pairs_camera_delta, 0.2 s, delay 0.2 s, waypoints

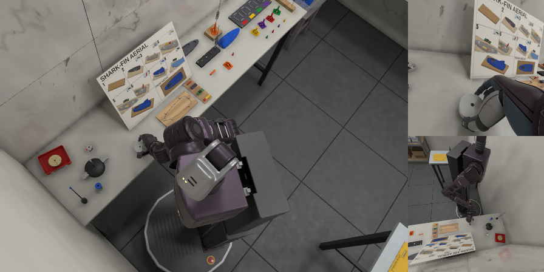R -277 46 1425, -51 39 77, -16 -92 36, 30, tips 13 10 104, 14 69 105, 5 37 59, -9 34 53, -18 33 47. Base. Camera 1389, 12 -38 -92

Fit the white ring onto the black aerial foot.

position x=-49 y=+3 z=-68 rotation rx=+0.5 ry=-2.3 rz=-5.4 grip=-15 thumb thumb_x=+1 thumb_y=+15 thumb_z=-2 index index_x=+1 index_y=-15 index_z=-2 middle middle_x=+0 middle_y=+0 middle_z=-3 ring ring_x=+0 ring_y=+0 ring_z=-2 little little_x=+0 little_y=+1 little_z=-1 | base forward=+0 left=+0 turn_left=+0.0
